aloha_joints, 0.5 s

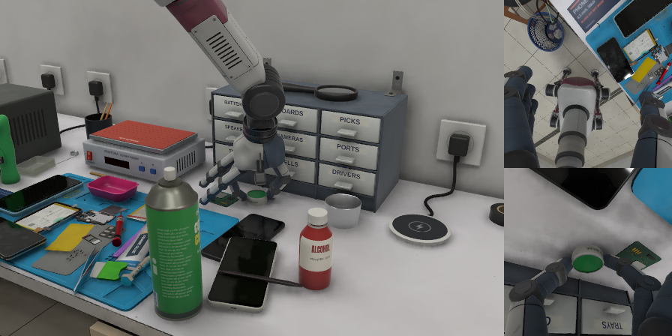R joints 99 25 -32 70 -95 34 0, 529 -610 19, 33 -6 -94, 18 98 0, 35, tips 0 -27 145, 23 101 130, 0 25 147, -23 101 130. L joints 117 1 64 78 120 72 -23, 529 -48 284, 0 0 -100, 0 -100 0, 126, tips 0 76 145, 23 -74 147, 0 -74 147, -23 -74 147. Torso joints 238. Camera -356 -352 453, 89 -25 -38, -27 -96 0
[2.038, 0.025, 1.117, 1.367, 2.094, 1.265, -0.409, 1.00, 0.000, 0.076, 0.145, 0.023, -0.074, 0.147, 0.000, -0.074, 0.147, -0.023, -0.074, 0.147, 1.720, 0.435, -0.559, 1.223, -1.658, 0.589, 0.006, 0.28, 0.000, -0.027, 0.145, 0.023, 0.101, 0.130, 0.000, 0.025, 0.147, -0.023, 0.101, 0.130, 0.238]

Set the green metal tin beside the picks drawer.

[2.041, 0.026, 1.118, 1.368, 2.095, 1.266, -0.408, 1.00, 0.000, 0.076, 0.145, 0.023, -0.074, 0.147, 0.000, -0.074, 0.147, -0.023, -0.074, 0.147, 1.874, 0.418, -0.620, 1.374, -1.673, 0.602, -0.062, 0.15, 0.000, -0.011, 0.140, 0.023, 0.089, 0.139, 0.000, 0.002, 0.139, -0.023, 0.089, 0.139, 0.237]
